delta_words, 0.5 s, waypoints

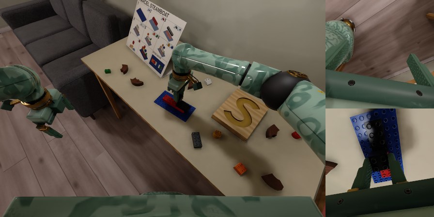R 73 497 401, 2 100 -2, -62 0 -78, 30. L -374 467 258, -1 100 1, -1 -1 100, 110. Base. Head 0 56. Camera 579, 0 83 56, 100 0 0

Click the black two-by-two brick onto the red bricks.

R left 12 down 7 away 9 tipaway 1 ccw 1 tipleft 1 close 30 L right 1 B500500500
